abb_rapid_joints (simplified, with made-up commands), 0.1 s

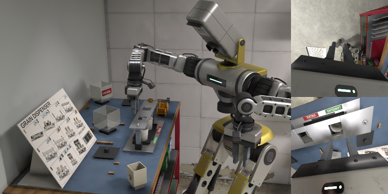R joints 110 67 -102 123 -83 91 101, 364 -268 959, 3 -3 -100, 72 69 0, 42. L joints 120 84 -108 118 -82 98 -128, 343 369 976, 0 0 -100, 29 -96 0, 24. Torso joints 366. Base. Camera 1209 1130 1628, -51 -79 -35, -83 55 -3
T_ROB_R: MoveAbsJ [109.6,66.9,-102.1,123.0,-82.5,91.2,101.4], v10, fine, tool0;
T_ROB_R: g_MoveTo 42.5;
T_ROB_L: MoveAbsJ [119.8,83.5,-108.3,118.3,-81.7,98.4,-128.1], v10, fine, tool0;
T_ROB_L: g_MoveTo 24.4;
Set_torso [365.6];
Set_base [0.0,0.0,0.0];

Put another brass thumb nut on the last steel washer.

T_ROB_R: MoveAbsJ [109.4,73.8,-102.4,122.8,-87.9,93.2,98.3], v300, fine, tool0;
